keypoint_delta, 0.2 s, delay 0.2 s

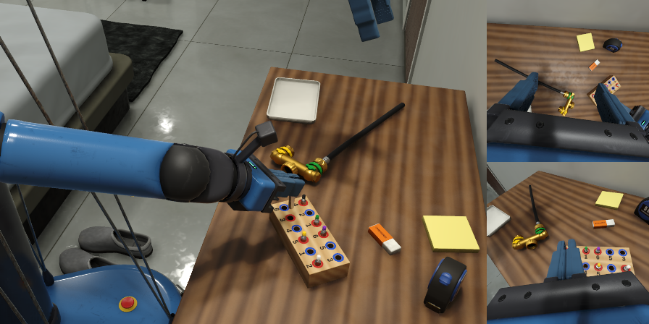R 83 566 618, 72 52 47, 54 0 -84, 4. L 223 377 808, 36 88 -30, -43 -13 -89, 94. Camera 1437, 1 64 77, 100 -1 0

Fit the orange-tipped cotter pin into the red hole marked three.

R501514500502499495497499503 L500500500
